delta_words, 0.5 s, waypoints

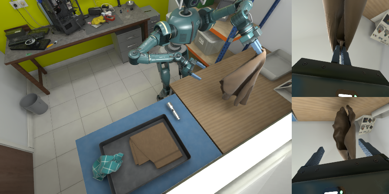R 365 742 677, 84 35 -42, 45 -1 89, 110. L 592 508 608, 58 54 -61, 72 1 69, 7. Base. Camera 1021, -4 84 54, 100 4 0

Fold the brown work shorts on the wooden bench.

R right 0 L up 1 tipaway 0 open 1
